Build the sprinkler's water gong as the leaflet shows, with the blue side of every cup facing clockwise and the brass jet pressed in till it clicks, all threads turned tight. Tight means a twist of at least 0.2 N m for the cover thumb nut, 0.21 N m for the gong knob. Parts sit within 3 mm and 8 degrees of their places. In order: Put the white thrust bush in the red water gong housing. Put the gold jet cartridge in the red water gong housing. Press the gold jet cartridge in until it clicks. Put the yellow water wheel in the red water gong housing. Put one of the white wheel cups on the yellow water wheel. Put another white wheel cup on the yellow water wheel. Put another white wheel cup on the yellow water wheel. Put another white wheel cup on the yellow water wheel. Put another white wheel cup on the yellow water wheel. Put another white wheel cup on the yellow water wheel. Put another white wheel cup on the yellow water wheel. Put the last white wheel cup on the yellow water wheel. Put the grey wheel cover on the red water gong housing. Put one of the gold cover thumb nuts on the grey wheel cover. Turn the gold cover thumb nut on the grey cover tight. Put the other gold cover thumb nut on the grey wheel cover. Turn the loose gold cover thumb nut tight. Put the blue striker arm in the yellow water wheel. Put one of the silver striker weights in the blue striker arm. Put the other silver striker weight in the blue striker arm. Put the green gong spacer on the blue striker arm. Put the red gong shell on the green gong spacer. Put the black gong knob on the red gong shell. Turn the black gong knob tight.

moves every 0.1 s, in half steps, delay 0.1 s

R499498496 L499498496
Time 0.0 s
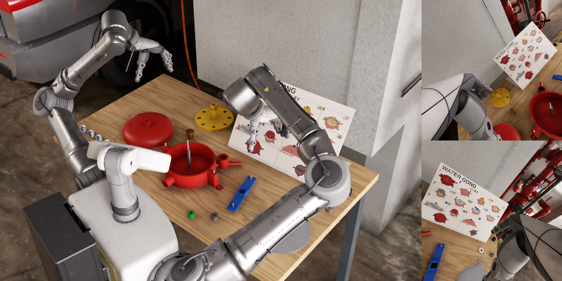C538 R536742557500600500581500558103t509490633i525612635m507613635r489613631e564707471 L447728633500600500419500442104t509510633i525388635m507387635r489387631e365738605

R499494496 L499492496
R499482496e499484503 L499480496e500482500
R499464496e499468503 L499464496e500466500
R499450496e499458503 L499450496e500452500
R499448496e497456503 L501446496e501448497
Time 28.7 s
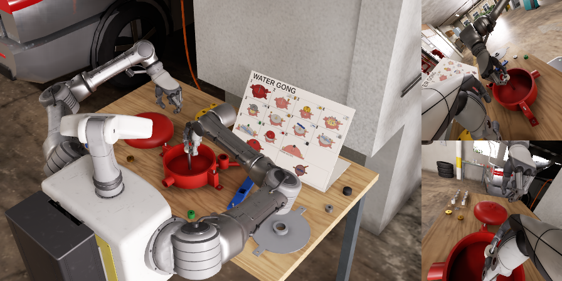C538 R473791607468594487461499592012t516530622i518570624m507547573r489545564e542754512 L456772641500600500418500558026t515478622i517420623m506453580r489457571e370738607

hold
R500512496
R500526496e494508503
R500538498
R500544498
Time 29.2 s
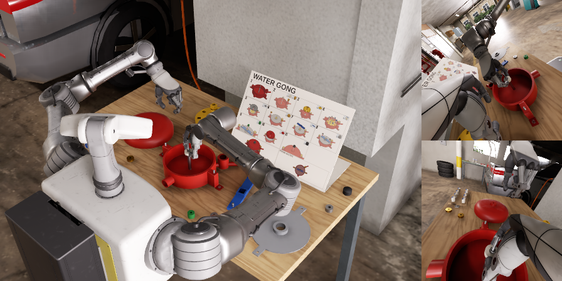C538 R473795607468594487460499592012t516530622i518570624m507547573r489545564e542755512 L456772641500600500418500558026t515478622i517420623m506453580r489457571e370738607

R500548496
R500550496
R500546496
R502544496
R500532498
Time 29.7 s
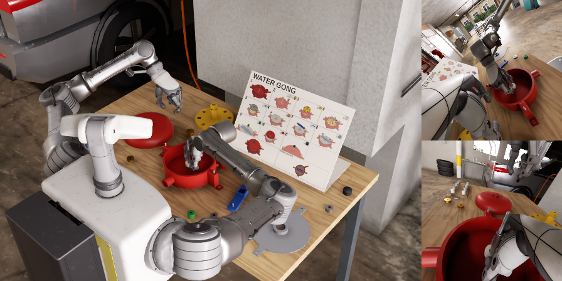C538 R473808607468594487460499592012t516530622i518570624m507547573r489545564e540762511 L456772641500600500418500558026t515478622i517420623m506453580r489457571e370738607

R500520498
R500508496
R500500496
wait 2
Lt500500501i500499502m500500501
Lt499505507i500491508m500499512
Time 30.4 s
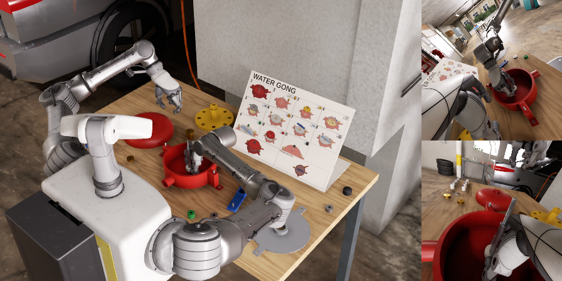C538 R473812607468594487460499592012t516530622i518570623m507547573r489545564e538765510 L456772641500600500418500558026t515478622i517420623m506453580r489457571e370738607

Lt496516512i503480512m499489534
Lt495526510i506474509m499459549
Lt496523504i506482503m501445539
Li506490499m502450517
Lt499506498m501472502
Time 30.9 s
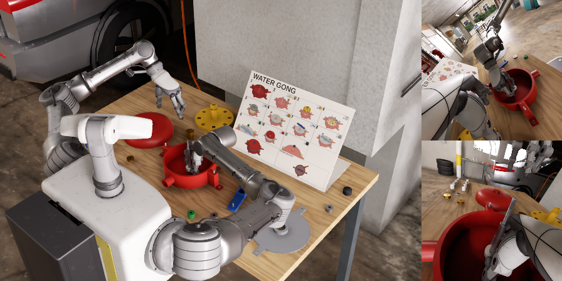C538 R473812607468594487460499592012t516530622i518570624m507547573r489545564e538765510 L456772641500600500418500558091t509506634i523392636m506406635r489457571e370738607

hold
hold
Rt500501500i501498500 Lt501496500i500503500m500505500
Rt500501500i500499500 Lt501492501i500507500m500509500
Rt500499500i500501500 Lt502489501i500509500m500511500
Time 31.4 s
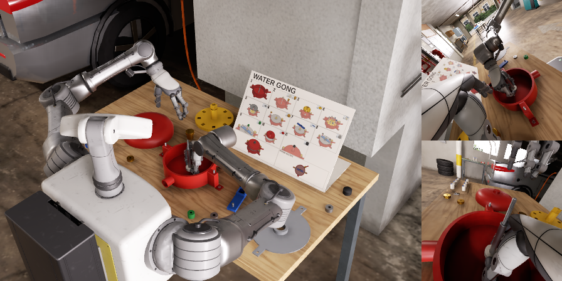C538 R473812607468594487460499592012t516530622i518570624m507547573r489545564e538765510 L456772641500600500418500558099t509506633i526391635m507391635r489457571e370738607

Lt502489500i500509500m500511500
Rt500499500i500501500 Lt502489500i500509500m500511500
Rt500498500i500502500 Lt502490500i500510500m500511500
Rt499494500i499506500 Lt502490500i500510500m500510500
Rt499492500i499509500m500500503r500499503 Lt502490500i500510500m500510500
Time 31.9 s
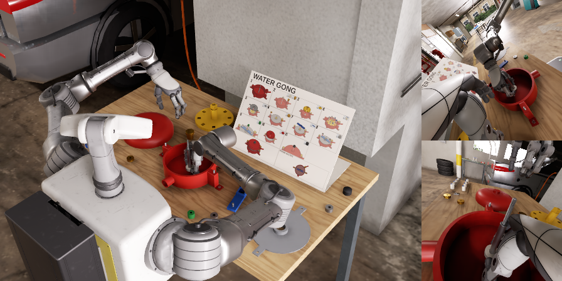C538 R473812607468594487460499592015t516528622i518572624m507547573r489545564e538765510 L456772641500600500418500558065t512489634i526407635m506409635r489457571e370738607

Rt499492500i499508499m500500505r500499505 Lt501496500i500505500m500505500
Rt499494501i499506500m500500505r500499505 Lt500498500i500505500m500503500
Rt499496501i499501500m500500504r500500504 Lt500496500m500502500
Ri500498501 Lt501479497i499511499m500511498r500500497
Ri500497500 Lt500499500i500502500m500501500r500500499
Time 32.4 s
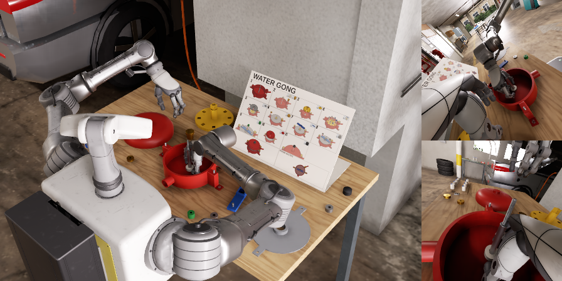C538 R473812607468594487460499592027t515521622i516581623m507547579r489544570e538764510 L456772641500600500418500558047t514480634i525417635m506418635r489457571e370738607

Lr500500501
Rt500499501 Lm500495501
Rt500503500i500497499m500500499r500500499 Lr500500501
R500494496t500505500i501495499m500500496r500500497 L509508505
R500484496t500505499r500500497 L520528518500498500500
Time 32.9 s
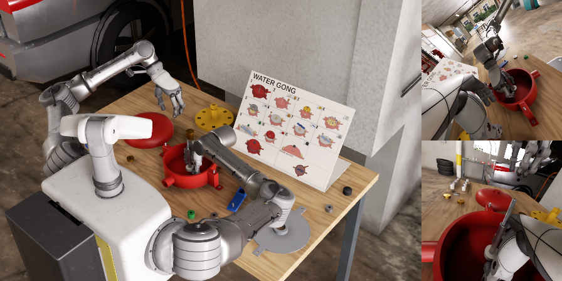C538 R473812607468594487460499592024t515522622i517577623m507547579r489544570e538764510 L456772641500600500418500558047t513481634i525418635m506418635r489457571e370738607

R500464498t500500501i500502501m500500502r500500502 L533548531500496500500
R502442498t499498500 L544562540502494500500
R500420498 L551570545502494502500
R500404496e511446515 L551570545502494500500
R501394494e513436515 L546564542
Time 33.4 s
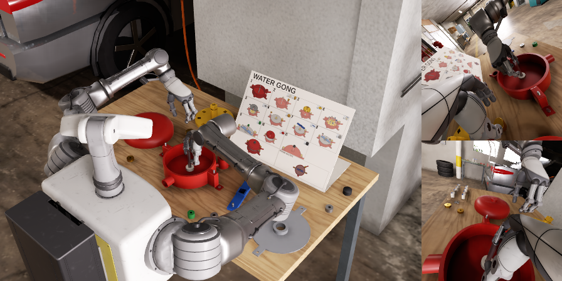C538 R473798607468594487461499592023t515523622i517578624m507547580r489544571e541759511 L467788652500600499416501554047t513481634i525418635m506418635r489457571e383745609

R505390493 L538554535504496500500
R519398484500500498500 L526536522
R535408468
R554424453502498496500 L502498498
R569442443502498496500 L500496496
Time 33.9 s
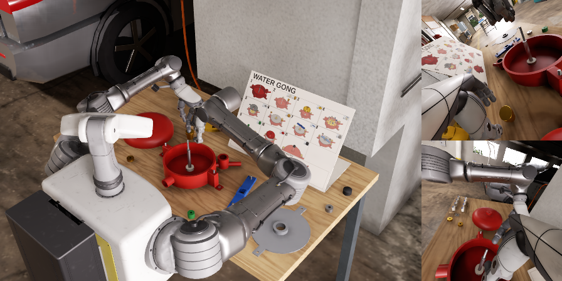C538 R479771602470594488461499592024t515523622i517578624m507547580r489544572e548743511 L474798659500600499415500553047t513481634i525418635m506418635r489457571e398749609

R578456438502498496500
R582470436502500496500
R584478434501500494500
R586484433499498494500e552488433
R586488431499498494500e549486429
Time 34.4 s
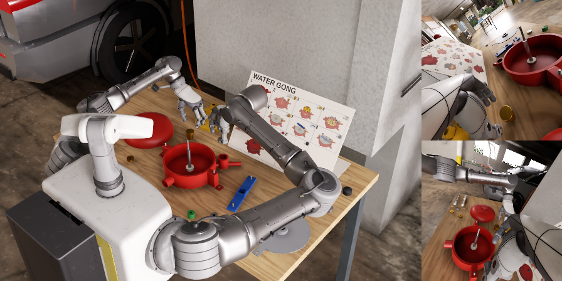C538 R501762586475596491460498592024t515523622i517578624m507547580r489544572e564739495 L474798659500600500415500553047t513481634i525418635m506418635r489457571e398749609

R586492431501498494500
R586496431501498494500
R586500433501500494500
R586502433501500494500
R586504431501498494500
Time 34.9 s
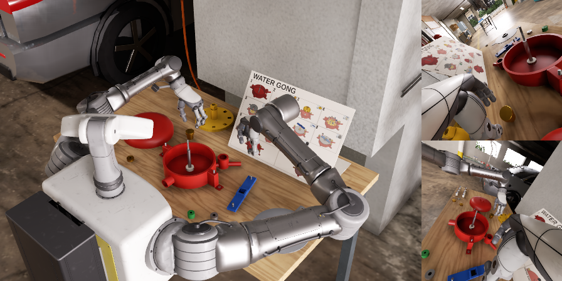C538 R524760569480598493460499592024t515523622i517578624m507547580r489544572e576737473 L474798659500600500415500552047t513481634i525418635m506418635r489457571e397750609

R586504431501498492500
R586506431501500492500
R584508432501500494500
R584508434501498494500
R584508434501498492500e507490425
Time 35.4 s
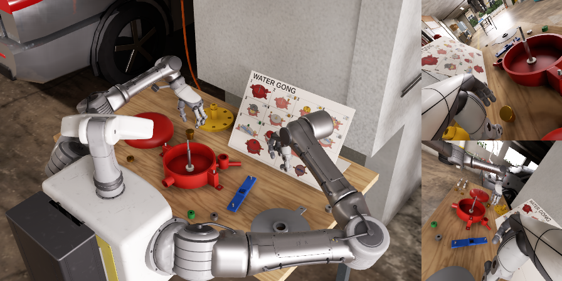C538 R548762551487599495459499591024t515523622i517578624m507547580r489544572e583736450 L474798659500600500415500552047t513481634i525418635m506418635r489457571e397750609

R584510434501500492500e503490429
R582510434501500494500e500494434
R582512434501500494500e498492434
R584512434501500494500 Le510494503
R582512434501498494500
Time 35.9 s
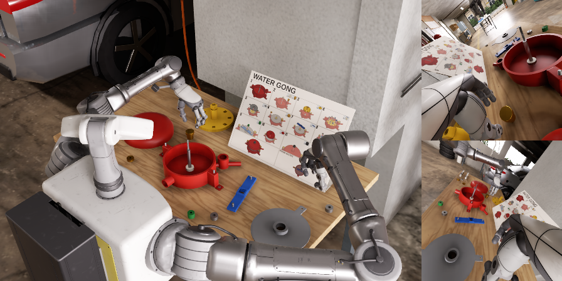C538 R571765533493600498458499591024t515523622i517578624m507547580r489544572e583734429 L474799659500600500415500553047t513481634i525418635m506418635r489457571e398750609

R582512434501498494500
R582516434501500494500
R582516436501500494500
R580516436
R573514443500500496500
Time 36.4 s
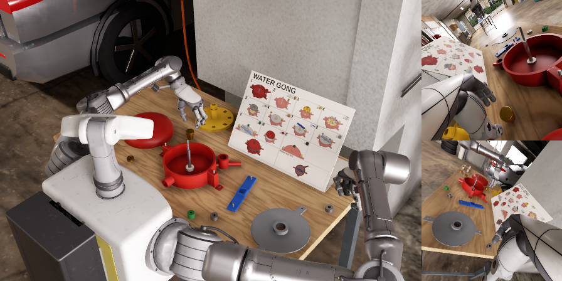C538 R594769516498600500457499590024t515523622i517578624m507547580r489544572e581731414 L474798659500600500415500552047t513481634i525418635m506418635r489457571e397749609

R560512452
R539508466500500498500
R517502486
R502500496500500498500
hold
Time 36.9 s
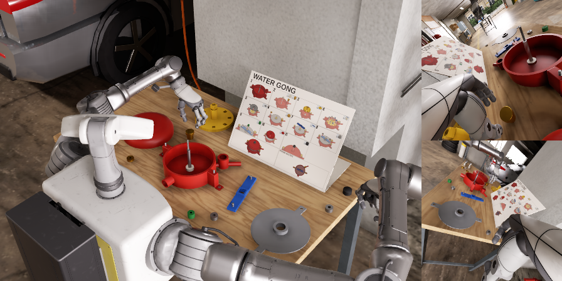C538 R606772507499600500457499590024t515523622i517578624m507547580r489544572e579732409 L474798658500600500415500552047t513481634i525418635m506418635r489457571e397749609

hold
hold
R498498500
R496498502
hold
hold
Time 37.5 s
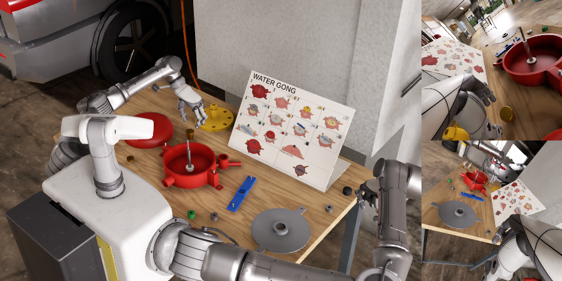C538 R606772508500600500457500590024t515523622i517578624m507547580r489544572e580732409 L474798659500600500415500552047t513481634i525418635m506418635r489457571e397749609

hold
L493506489
L488516479
L488526481
L491534489
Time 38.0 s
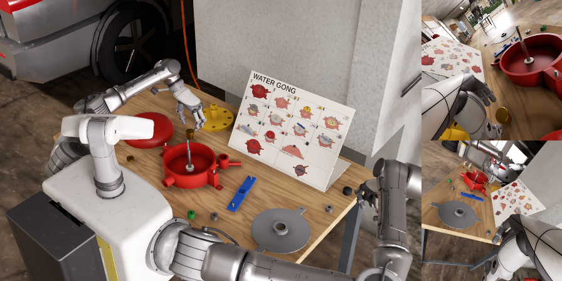C538 R606772508500600500457500590024t515523622i517578624m507547580r489544572e580732409 L473801656500600500415500552047t513481634i525418635m506418635r489457571e394750609

L495532494
L500522498
hold
L498500498
hold
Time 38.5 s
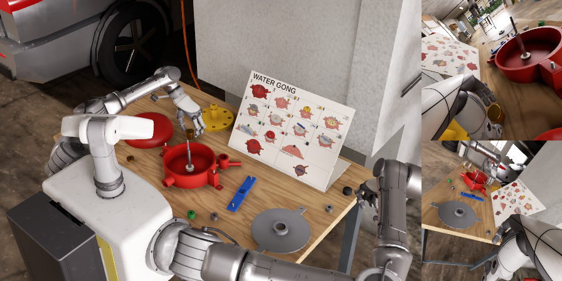C538 R606772508500600500457500590024t515523622i517578624m507547580r489544572e580732409 L473807655500600500415500553047t513481634i525418635m506418635r489457571e394754608

L496498498500498500500
hold
hold
Lt500498500i500502500m500501500
Lt501495500i500505500m500505500
hold
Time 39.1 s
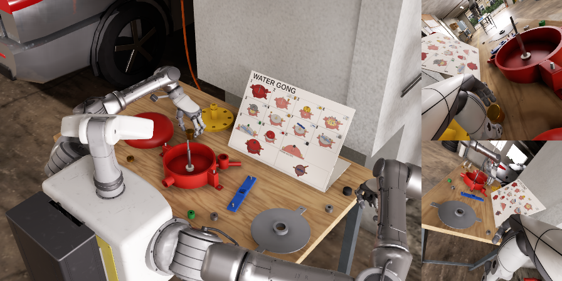C538 R606772508500600500457500590024t515523622i517578624m507547580r489544572e580732409 L472807655500600500414500552045t514480634i525419635m506418635r489457571e393754608

Lt501496500i500505500m500505500
Lt501497500i500505500m500505500
Lt500497500i500505500m500505500
Lt500497500i500505500m500505500
Lt501497500i500505500m500505500
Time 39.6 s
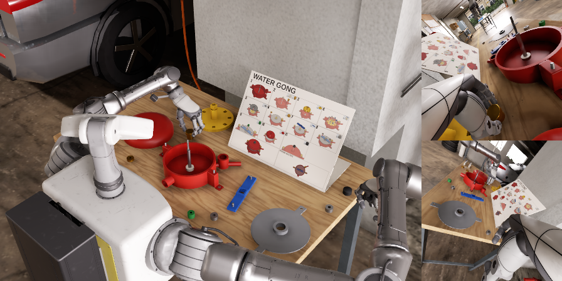C538 R606772508500600500457500590024t515523622i517578624m507547580r489544572e580732409 L472807655500600500414500552031t515474634i526427635m506427635r489457571e393754608

Lt500501500i500499500m500505500
Lt500496499i500501499m500501499r500500499
Lt501491499i499503499m500501499r500500497
Lt501493499m500500499r500500497
L500496498t500496499r500500497
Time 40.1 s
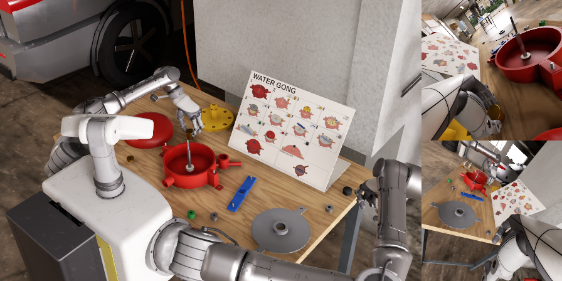C538 R606772508500600500457500590024t515523622i517578624m507547580r489544572e580732409 L472807655500600500414500552028t515473634i525429635m506429635r489457569e393754608

L500488498t500496499m500502499r500500497
L500476496t500495499i500503499r500500497
L505458489500502500500t500494499i500504499m500503499r500499497
L514444479500506500500t500494499
L528440459500508500500t500493498m500503499r500499498
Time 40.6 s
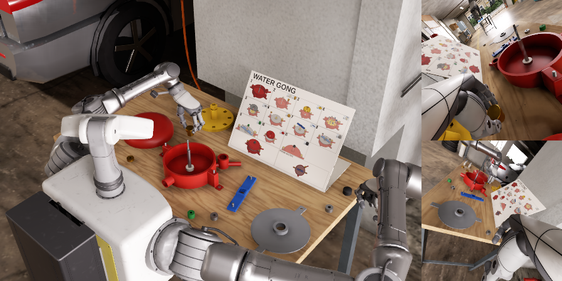C538 R606772508500600500457500590024t515523622i517578624m507547580r489544572e580732409 L473801654500600500415500553028t515473634i526429635m506429635r489456565e393752608

L540442440500510500500t500492498r500499498
L549452427500512500500t500491498i499504499m500504499r500499498
L553462423500514500500t500492499i499505499r500499498e524492504
L555472422498514500500t500492499r500499498e532494503
L557480420498514498500e536502501
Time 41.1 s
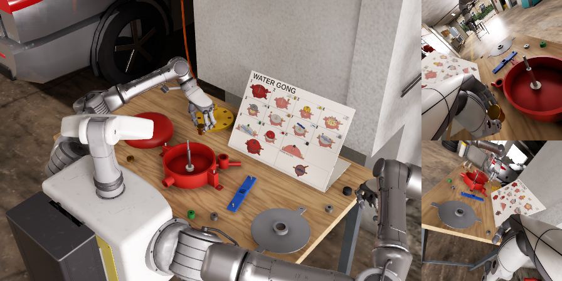C538 R606772508500600500457500590024t515523622i517578624m507547580r489544572e580732409 L486788637499600501421499562028t515473634i525429635m507429635r489454562e395749609

L558490418498514498500
L557498420500514498500t500491498m500503499
L551516427500512500500t500491498
L540530440498510500500t500492498
L524532461t500492498
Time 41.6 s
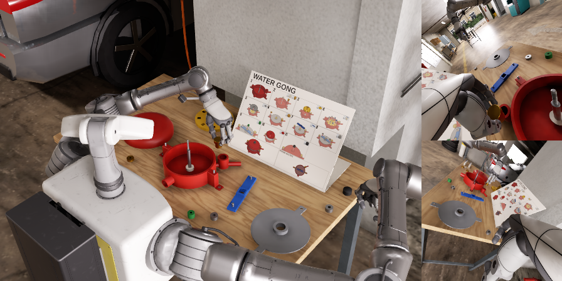C538 R606772507500600500457500590024t515523622i517578624m507547580r489544572e580732409 L502789616499600500430499571027t515473634i525429635m507429635r489454561e404751609

L510528483500502498500t500492498
L501516494t500492498
L498504498t500492498
Lt500492499
Lt500492499
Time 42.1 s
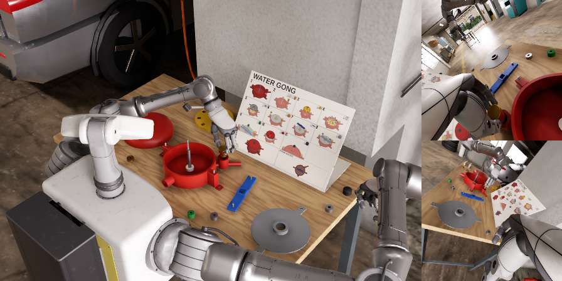C538 R606772508500600500457500590024t515523622i517578624m507547580r489544572e580732409 L504794613500600500431500572028t515473634i525429635m507429635r489454561e407755608

Lt500492498
Lt500491498
L496498500t500492498
Lt500492498
Lt500492498
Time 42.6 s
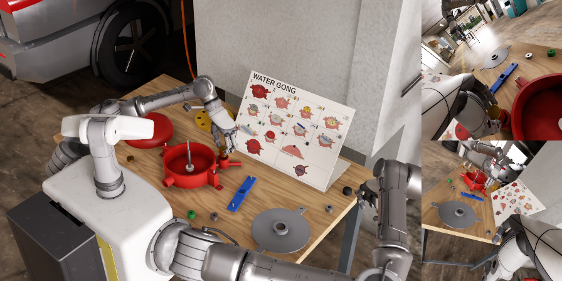C538 R606772508500600500457500590024t515523622i517578624m507547580r489544572e580732409 L504795613500600500431500572028t515473634i525429635m507429635r489454561e407755608

Lt500492498
Lt500492499
Lt500492499
L496500498500500502500t500492498
L496504498500500504500t500491498
L496508498t500492498
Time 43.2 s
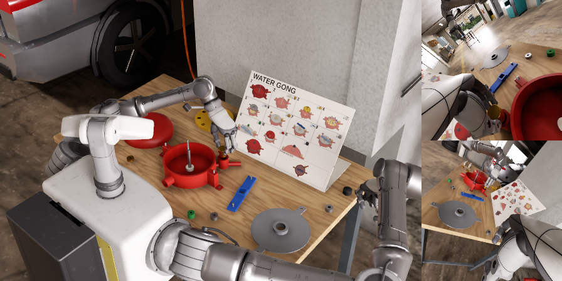C538 R606772508500600500457500590024t515523622i517578624m507547580r489544572e580732409 L504795613499600500431499572028t515473634i525429635m507429635r489454561e407755608

L498512498t500492498
L498510498502500500500t500492498
Lt500492498
Lt500492499
Lt500492499
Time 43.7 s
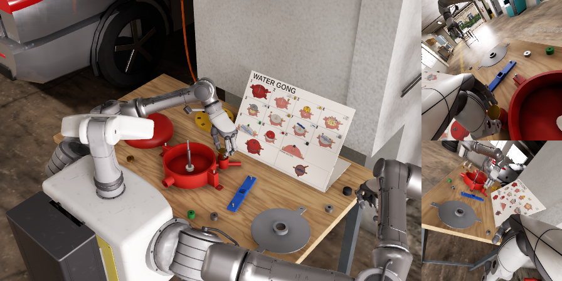C538 R606772508500600500457500590024t515523622i517578624m507547580r489544572e580732409 L504797612498600501431498572027t515473634i525429635m507429635r489454561e407756607

Lt500492498
L496502500t500492498
L498506500t500492498
L498510500t500492498
L496512500t500492499
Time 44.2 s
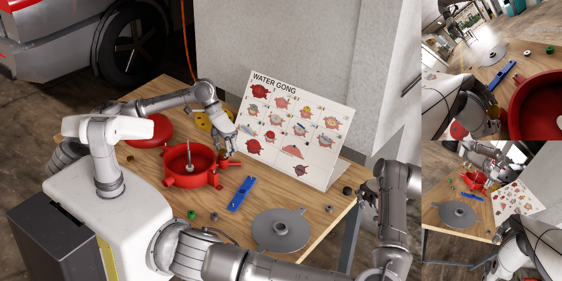C538 R606772507500600500457499590024t515523622i517578624m507547580r489544572e580732409 L504798612498600501431498572027t515472634i525429635m507429635r489454561e407757607

L496510500t500492499
L496508500t499493499
Lt499492498
Lt499492498
Lt499493498
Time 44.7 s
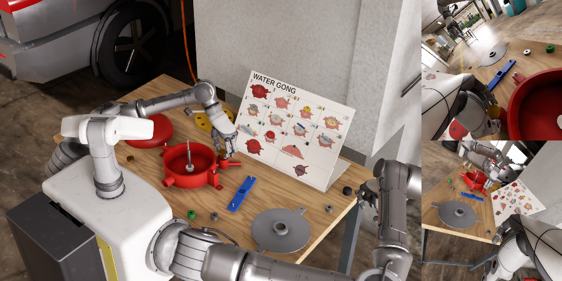C538 R606772507499600500457499590024t515523622i517578624m507547580r489544572e580732409 L504799612498600501431498572027t515472634i526429635m507429635r489454561e407757607

Lt500496500i500503500m500502500
Lt500500501i500501500m500501500
Lt500501500i500499500m500499500
hold
L496502498t500501500i500499500m500499500
Lt500501500i500499500m500498500
Lt499505500i500495500m500495500r500500501
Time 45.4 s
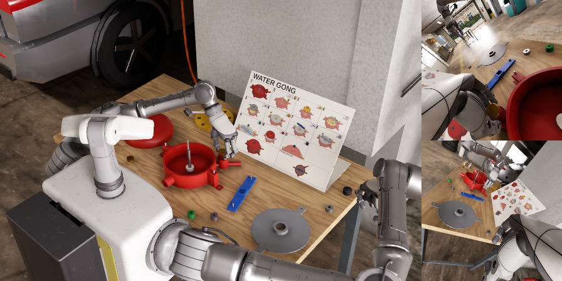C538 R606772508500600500457500590024t515523622i517578624m507547580r489544572e580732409 L504800613498600501431498572031t514474634i526427636m507428635r489454561e407758607

Lt499506500i500492500m500493500r500502505
Lt499504500m500494500r500501506
Lt500501500r500501506
Lr500501505
Lr500501504
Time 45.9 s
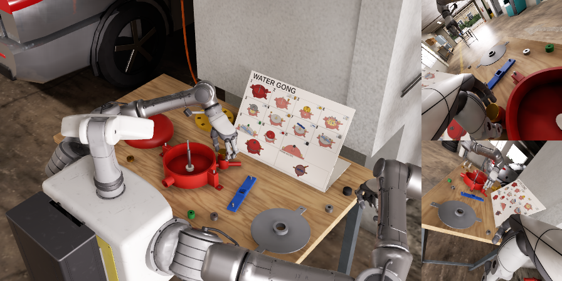C538 R606772508500600500457500590024t515523622i517578624m507547580r489544572e580732409 L504800612498600501431498572044t514480634i526419636m507420635r489455567e407758607

L498494500
L498486500
L496478500498500498500r500500501
L496474498498500496500
L496478500
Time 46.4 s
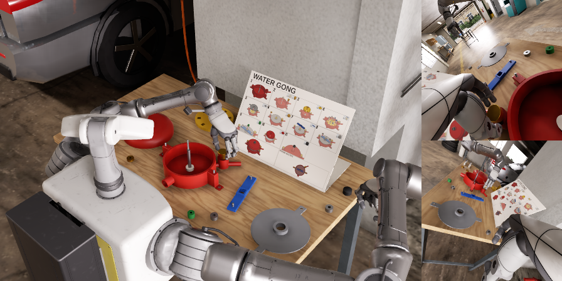C538 R606772508500600500457500590024t515523622i517578624m507547580r489544572e580732409 L504798612498600500431499572044t514479634i526419636m507419635r489456571e407757607

L498488500
hold
hold
hold
Lt501496500i500504500m500503500
Lt501493500i500508500m500507500
